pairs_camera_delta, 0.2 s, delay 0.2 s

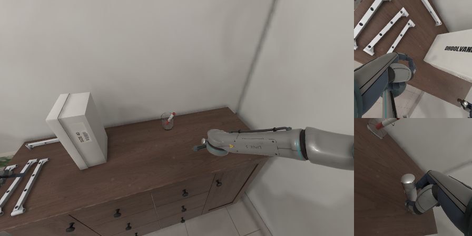R 184 135 691, 25 65 72, 4 -75 67, 6, tips 16 28 122, 16 64 123, 7 33 71, -8 28 65, -17 31 57. L -568 201 465, 94 2 35, 32 -47 -82, 0, tips 33 -78 94, 29 -110 116, 5 -28 74, -8 -26 69, -19 -29 64. Camera 625, 0 -78 -63

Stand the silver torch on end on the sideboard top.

R: position x=+1 y=-16 z=-11 rotation rx=+3.1 ry=-4.5 rz=+16.7 grip=-6 thumb thumb_x=+4 thumb_y=+34 thumb_z=-15 index index_x=+5 index_y=-32 index_z=-12 middle middle_x=+0 middle_y=+0 middle_z=+0 ring ring_x=+0 ring_y=+0 ring_z=-1 little little_x=+1 little_y=-1 little_z=+1 | L: position x=+0 y=+0 z=+0 grip=+1 thumb thumb_x=+0 thumb_y=+0 thumb_z=+0 index index_x=+0 index_y=+0 index_z=+0 middle middle_x=+0 middle_y=+0 middle_z=+0 ring ring_x=+0 ring_y=+0 ring_z=+0 little little_x=+1 little_y=+0 little_z=+0
